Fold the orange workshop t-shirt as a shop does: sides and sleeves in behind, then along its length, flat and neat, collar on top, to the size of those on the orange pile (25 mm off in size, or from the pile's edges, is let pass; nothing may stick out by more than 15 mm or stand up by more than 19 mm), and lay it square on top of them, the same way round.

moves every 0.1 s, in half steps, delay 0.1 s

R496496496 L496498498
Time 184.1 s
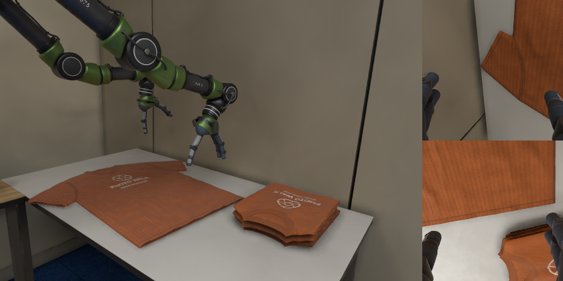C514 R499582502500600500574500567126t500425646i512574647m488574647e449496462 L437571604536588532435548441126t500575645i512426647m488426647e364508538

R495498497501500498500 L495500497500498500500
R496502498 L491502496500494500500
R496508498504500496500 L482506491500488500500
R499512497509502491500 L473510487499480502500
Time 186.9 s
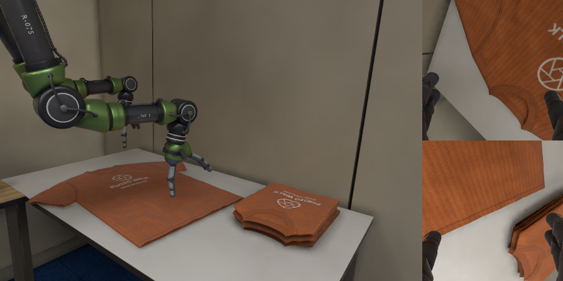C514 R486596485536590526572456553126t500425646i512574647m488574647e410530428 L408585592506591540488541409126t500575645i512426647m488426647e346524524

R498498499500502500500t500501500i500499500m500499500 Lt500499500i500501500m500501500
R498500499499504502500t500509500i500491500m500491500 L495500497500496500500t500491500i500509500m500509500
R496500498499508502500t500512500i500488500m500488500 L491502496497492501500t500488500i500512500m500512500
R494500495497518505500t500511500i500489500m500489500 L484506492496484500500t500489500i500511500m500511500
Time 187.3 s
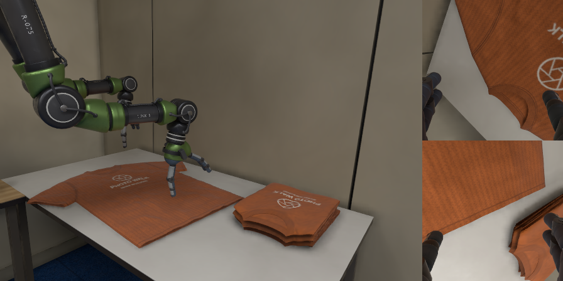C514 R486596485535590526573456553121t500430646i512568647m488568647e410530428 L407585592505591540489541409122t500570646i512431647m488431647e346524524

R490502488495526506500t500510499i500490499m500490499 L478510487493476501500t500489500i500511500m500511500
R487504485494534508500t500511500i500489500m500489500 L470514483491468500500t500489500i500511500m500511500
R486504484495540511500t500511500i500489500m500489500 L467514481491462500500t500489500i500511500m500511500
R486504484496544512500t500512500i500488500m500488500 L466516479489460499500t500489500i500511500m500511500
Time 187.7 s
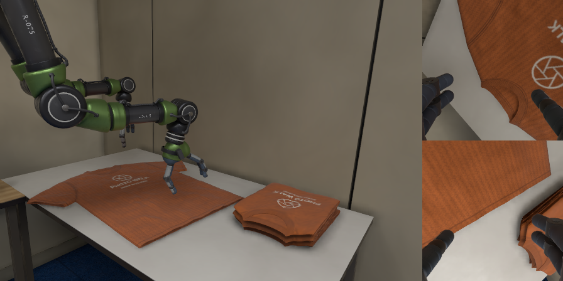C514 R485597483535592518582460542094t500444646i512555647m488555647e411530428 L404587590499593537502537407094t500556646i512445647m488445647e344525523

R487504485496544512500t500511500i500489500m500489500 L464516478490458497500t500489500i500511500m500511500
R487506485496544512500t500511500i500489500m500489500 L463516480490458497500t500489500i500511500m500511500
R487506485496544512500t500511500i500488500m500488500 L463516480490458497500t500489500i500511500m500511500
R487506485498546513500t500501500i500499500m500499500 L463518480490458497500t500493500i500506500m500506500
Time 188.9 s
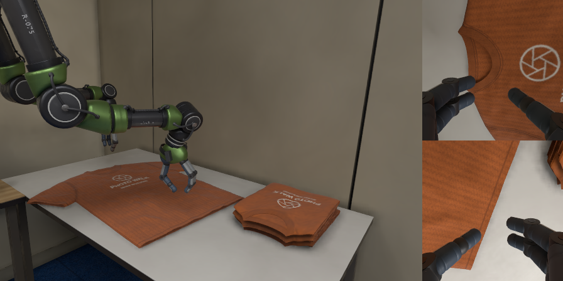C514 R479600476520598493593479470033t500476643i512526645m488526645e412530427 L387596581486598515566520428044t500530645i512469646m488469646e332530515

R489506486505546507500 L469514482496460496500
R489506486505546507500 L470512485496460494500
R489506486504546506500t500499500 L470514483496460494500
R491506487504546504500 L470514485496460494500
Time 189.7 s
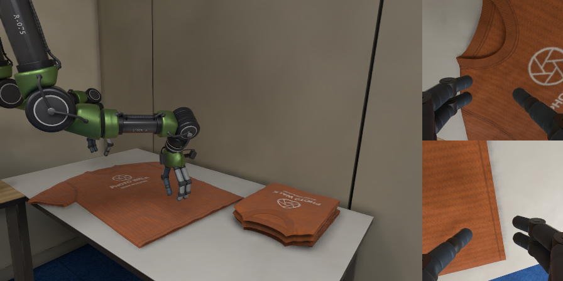C514 R476603471508599490565487425050t500466646i512533647m488533647e408531423 L377601575488599504593513465050t500534646i512467647m488467647e324532506

R491508487505546503500 L472512484498460495500
R493508488505546503500 L472512484500460496500
R491508487505546503500 L474512485501462494500
R491508487506546501500 L473512487501462494500
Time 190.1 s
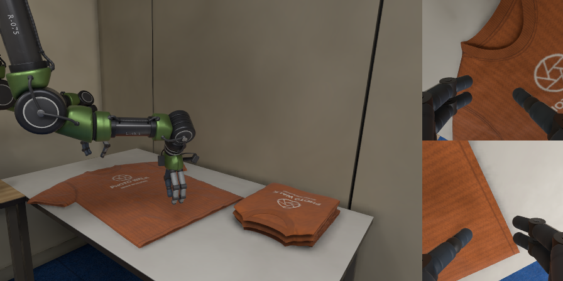C514 R475604469504600492544491411050t500466646i512533647m488533647e405532420 L373603573491600501599509487050t500534646i512467647m488467647e320533500

R490508488506546501500 L473512487501462494500
R490508488504546500500 L474512485500462496500
R492506489504546500500 L474512485502462496500
R493508488504546500500 L476510486502462496500
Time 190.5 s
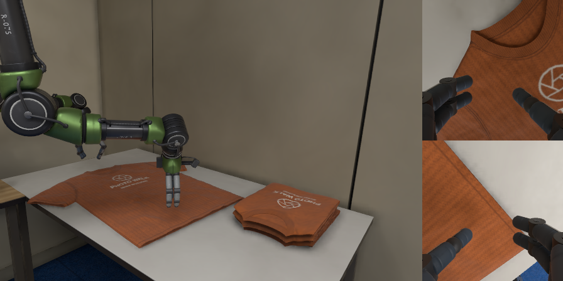C514 R473606467501600494518494402050t500466646i512533647m488533647e400533417 L368605571494600499599506509050t500534646i512467647m488467647e317533494

R492508489504546500500 L476512486502462496500
R492508489504546500500 L478510487502462496500
R492508489505546498500 L478510487502462496500
R492508489505546498500 L478510487502462496500
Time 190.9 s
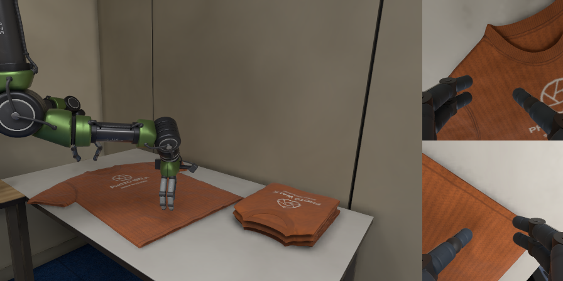C514 R472607466499600496492496400050t500466646i512533647m488533647e395533415 L365607569496600499595504531050t500534646i512467647m488467647e314533488

R494508490504546497500 L477510488502462496500
R492508489503546499500 L477510488502462496500
R494508490503546499500 L479510488502462496500
R494508490503546499500 L479510488504462497500
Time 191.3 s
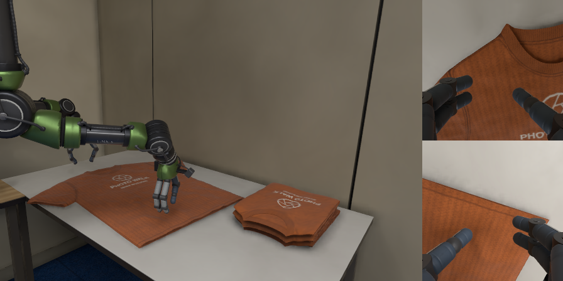C514 R471609464499600499465498406050t500466646i512533647m488533647e390533413 L361609567499600499586502551050t500534646i512467647m488467647e312532483

R494508490503546499500 L479508488503464499500
R495508493501542498500 L481508488503466499500
R495508493501538498500 L485506490501470498500
R496506496501528498500 L487504494501478498500
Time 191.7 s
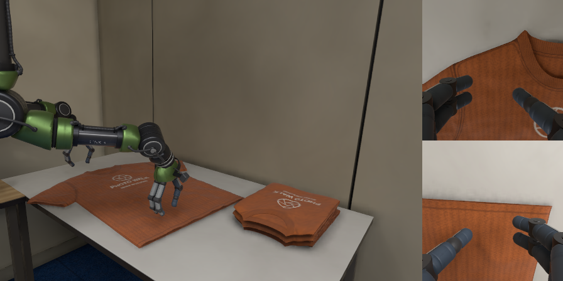C514 R470611463499600500442500418050t500466646i512533647m488533647e386533411 L358611565500600500573500568050t500534646i512467647m488467647e309531479

R497502496501520498500 L491502496500486500500
L495502497500492500500
hold
hold
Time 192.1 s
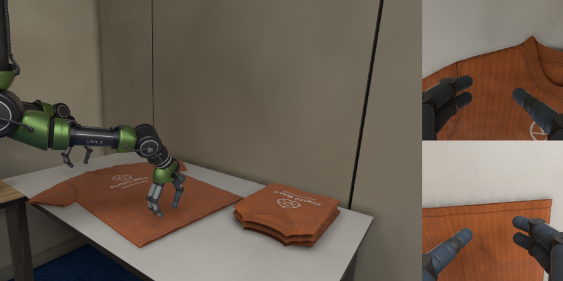C514 R470611463500600500434500425050t500466646i512533647m488533647e385533410 L357611564500600500567500574050t500534646i512467647m488467647e309531477

hold
R496502498 L498500499
R496504498 L496502498
R495508497500502500500 L496506500
R496512496 L495510502502500501500
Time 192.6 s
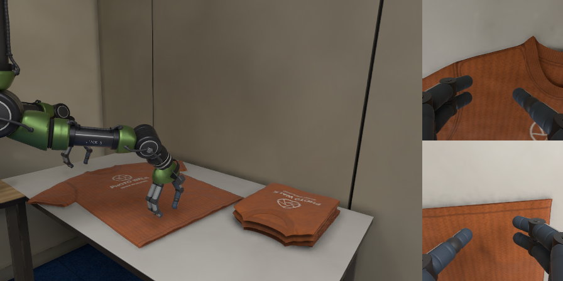C514 R470612463500600500434500425050t500466646i512533647m488533647e385533410 L357612564500600500567500574050t500534646i512467647m488467647e309531477

R496518496 L494516504
R496522496 L492522503
R495526497 L492526503
R495528497500502500500 L492528503
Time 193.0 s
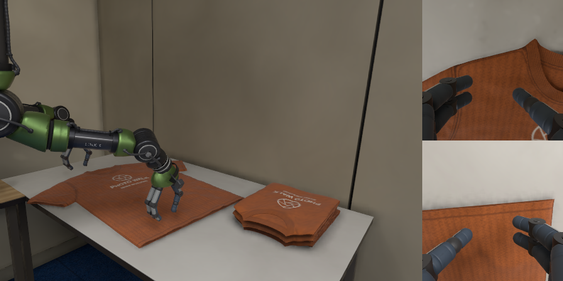C514 R469615462500600500433500426050t500466646i512533647m488533647e385533410 L356615565500600500567500574050t500534646i512467647m488467647e309531478

R495530497 L492530503
R495530497 L494530504500502500500
R496530498 L496530503
R496530498 L497530501
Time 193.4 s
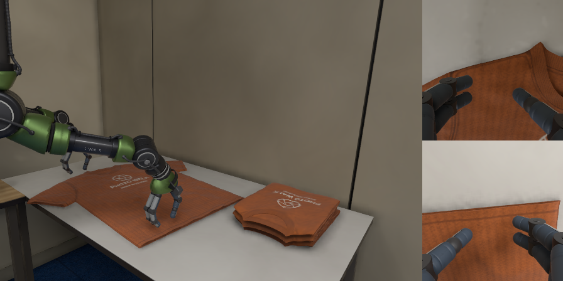C514 R468620462500600500432500426050t500466646i512533647m488533647e386533410 L355620566500600500567500574050t500534646i512467647m488467647e310531479

R498530499 L498530499
R498528499 L498528499
R499524497 L498524499
R499518497 L498518499
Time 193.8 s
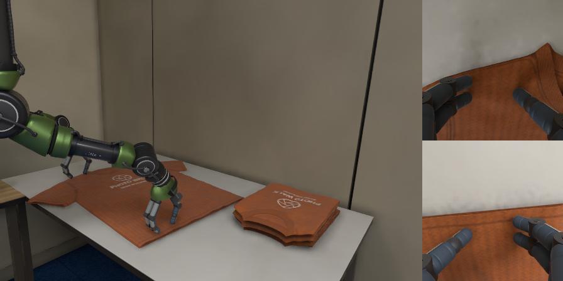C514 R468625462500600500432500426050t500466646i512533647m488533647e387533411 L355625566500600500568500574050t500534646i512467647m488467647e311532481

R498512499 L498512499
R498508499
L498504499
hold
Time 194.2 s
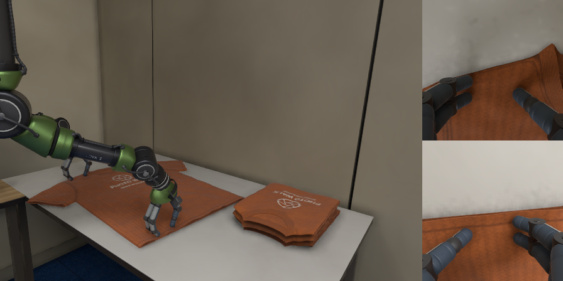C514 R468627462500600500432500426050t500466646i512533647m488533647e388533412 L355627566500600500568500574050t500534646i512467647m488467647e312532482

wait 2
R498502499
L499502497
R498504499 L499504497
R498506499
L498504499
hold
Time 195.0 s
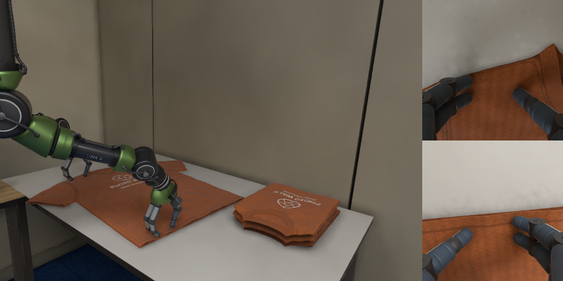C514 R468628462500600500432500426050t500466646i512533647m488533647e389533412 L355627566500600500568500574050t500534646i512467647m488467646e312532483

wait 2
Rt500509500i500492500m500492500 Lt500491500i500509500m500508500
Rt500512500i500488500m500488500 Lt500488500i500512500m500512500
Rt500513500i500488500m500488500 Lt500488500i500512500
Rt500506498i500496499m500496499 Lt500494498i500505499m500504499
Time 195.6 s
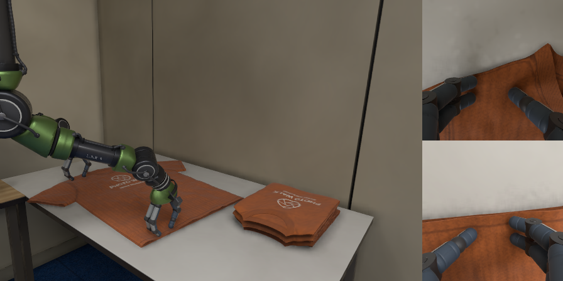C514 R468628462500600500432500426035t500474646i512526646m488526646e389533412 L355628566500600500568500574035t500526646i512475647m488474646e312532483

Rt500519493i500487496m500486496 Lt500482493i500514495m500513496
Rt500528486i500478492m500478492 Lt500472486i500522491m500522492
Rt500528486i500478492m500477492 Lt500472486i500522491m500522492
Rt500516493i500485495m500485495 Lt500485493i500514495m500514495
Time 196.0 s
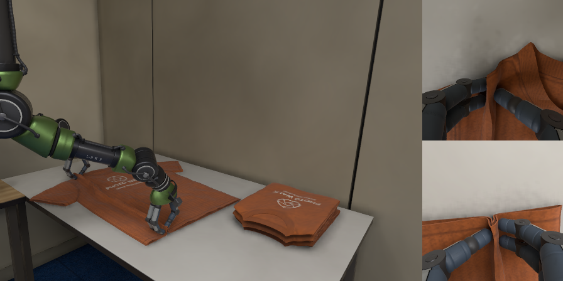C514 R468628462500600500432500426000t500494639i512511642m488511642e389533412 L355628566500600500568500574001t500507639i512490642m488488642e312532483

Rt500507498i500492498m500492498 Lt500492498i500508499m500507499
Rt500502501i500497500m500496500 Lt500497501i500503501m500503501
Rt500499502i500499501m500499501 Lt500500502i500501501m500500501
Rt500497503i500501502m500500502 Lt500502502i500500501m500500501
Rt500496503i500502502m500501502 Lt500503502i500499501m500499501
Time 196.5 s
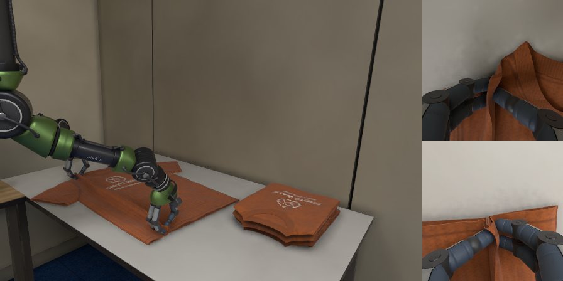C514 R468628462500600500432500426001t500493641i512511644m488511644e389533412 L355628566500600500568500574002t500508641i512489644m488489644e312532483

Rm500502501 Lt500503502i500499501m500498501
Rt500498502m500502501 Lt500503502i500498501m500497502
R499502497t500498501 Lt500503502
Rt500498501i500502501m500502501
Rt500498501 Li500499501
Rt500501500i500501501m500501501 Lt500499500i500501500m500500501
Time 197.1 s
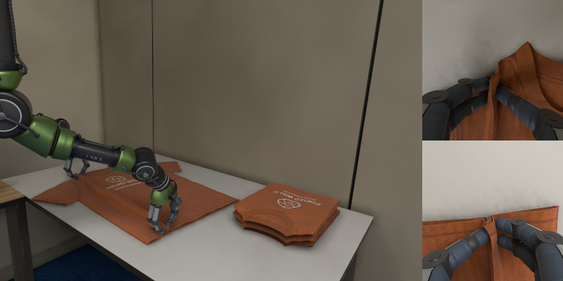C514 R468628462500600500432500426006t500489644i512512645m488512645e389533412 L355628566500600500568500574008t500513644i512487646m488487645e312532483

Rt500510496i500493498m500493498 Lt500489495i500509497m500507497
Rt500520490i500485494m500485494 Lt500479489i500517493m500516494
Rt500526484i500479490m500479490 Lt500474484i500522489m500521490
Li500520490
hold
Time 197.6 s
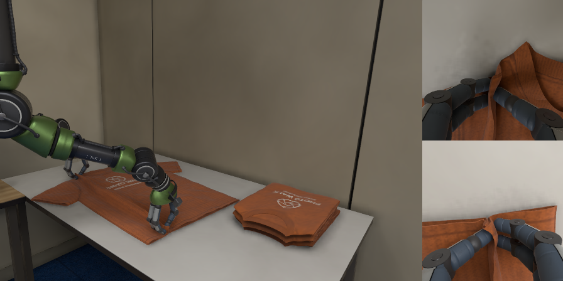C514 R468628462500600500432500426000t500492643i512510644m488509644e389533412 L354628566500600500568500574001t500508643i512491645m488491644e312532483

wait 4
L500502500
hold
hold
hold
R500498500 L500498500
R500496500 L500496500
R502490501 L502490501
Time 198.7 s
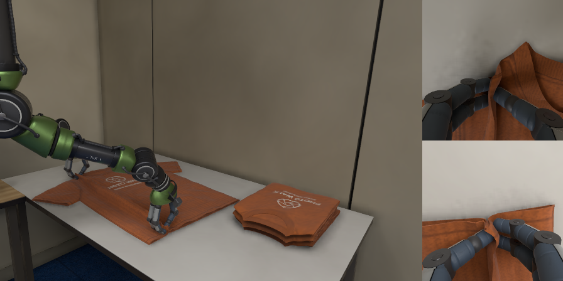C514 R468628462500600500432500426000t500494642i512509644m488509644e389533412 L355628566500600500568500574000t500508642i512491644m488491644e312532483

R504482502 L502484501
R504474504 L503474504
R506468505 L504468506
R507462508 L506462510
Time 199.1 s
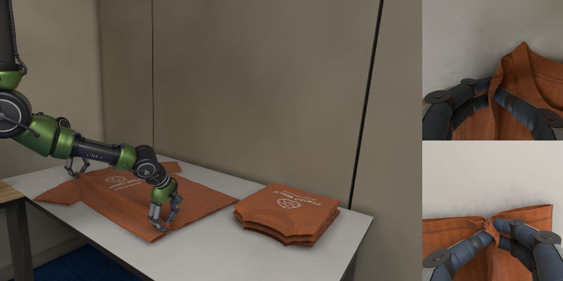C514 R469626462500600500432500426000t500494642i512509644m488508644e388533412 L355626566500600500568500574000t500508642i512491644m488491644e312532482

R511456510 L509456513
R513452513 L513452515
R517450515 L515450519501500498500
R520450519501500498500 L518450522
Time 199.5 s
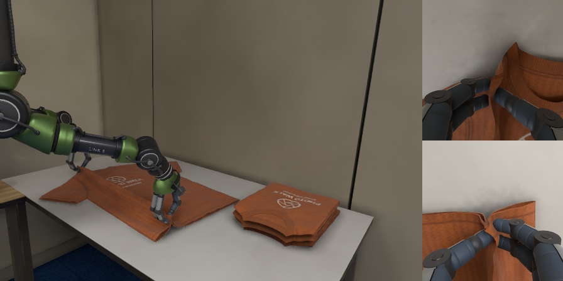C514 R471619464500600500432500426000t500494642i512509644m488508644e388533412 L357619568500600500568500574000t500508642i512491644m488491644e311532482

R522450522504500497500 L520450523504500497500
R523452525504500497500 L521452526
R523452525504500497500 L521454526504500497500
R523454525504500497500 L522454527504500496500
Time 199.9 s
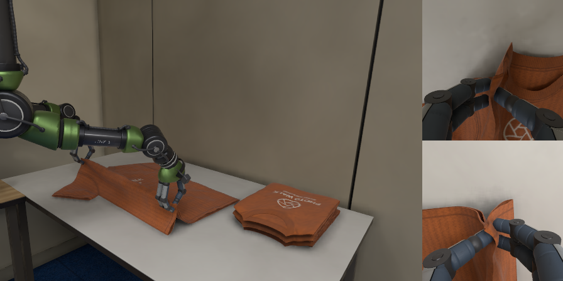C514 R474611468501600501432502426000t500494642i512509644m488508644e389533412 L360611572501600502568498574000t500508642i512491644m488491644e312532483

R525456526504500496500 L524456528504500496500
R527456527504500496500 L526456529504500496500
R527456527504500496500 L526456529504500496500
R527458527504500496500 L524456528504500496500
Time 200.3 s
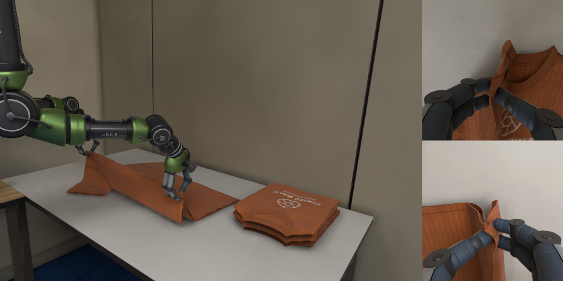C514 R479604472503600503432505427000t500494642i512509644m488508644e392533414 L364604577503600504568495574000t500508643i512491644m488491644e313532486

R526458529504500496500 L525456530504500496500
R528456529 L525458530504500497500
R526456529504500497500 L525458530504500497500
R526458529504500497500 L525456530504500497500
